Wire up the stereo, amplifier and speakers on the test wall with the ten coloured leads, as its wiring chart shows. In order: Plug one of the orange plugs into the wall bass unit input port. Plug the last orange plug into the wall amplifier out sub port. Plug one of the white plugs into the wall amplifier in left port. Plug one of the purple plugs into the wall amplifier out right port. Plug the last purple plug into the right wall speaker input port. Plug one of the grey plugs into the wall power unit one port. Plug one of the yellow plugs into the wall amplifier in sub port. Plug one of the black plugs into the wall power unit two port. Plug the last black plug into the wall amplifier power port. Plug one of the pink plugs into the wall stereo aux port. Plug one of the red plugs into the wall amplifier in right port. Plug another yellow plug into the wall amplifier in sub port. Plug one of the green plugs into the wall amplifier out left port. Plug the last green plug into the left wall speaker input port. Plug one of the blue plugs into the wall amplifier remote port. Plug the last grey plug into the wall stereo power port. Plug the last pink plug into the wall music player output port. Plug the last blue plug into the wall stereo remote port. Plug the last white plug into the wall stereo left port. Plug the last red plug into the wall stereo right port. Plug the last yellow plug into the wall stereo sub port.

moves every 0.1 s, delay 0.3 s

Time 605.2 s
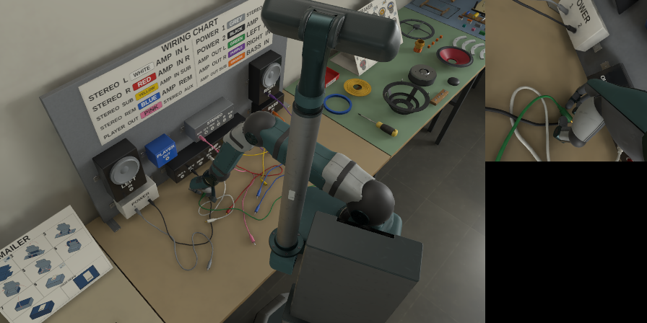C551 R462834480518597514407512535010t517529606i518565608m506544574e513700441

hold
Ri500495500
Ri501495500
Rt500501500i501495500
Ri500495500
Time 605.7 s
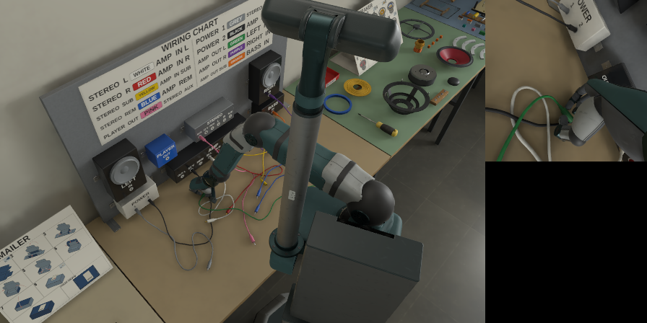C551 R462834480518597514407512535005t517532607i518562608m506544574e513701441

Rt500499499i500500499m500500499
Rm500500498
R501501500501499500500t500503498i500499499m500500497
R500500500504495499500m500500497
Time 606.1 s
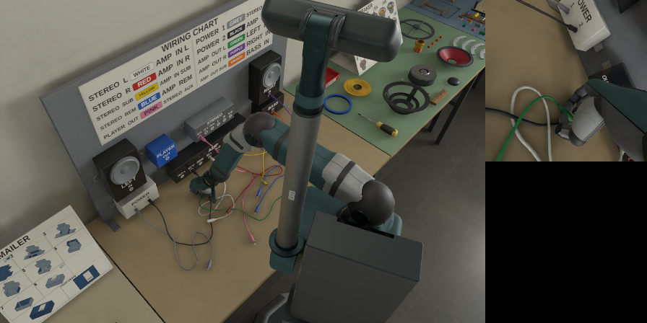C551 R462834480518597514407512535002t517533607i519557608m506544574e513701441

R500500500507490499500
R500500500509488499500m500500498
R500500500509488499500
R500500500509489500500i500498500
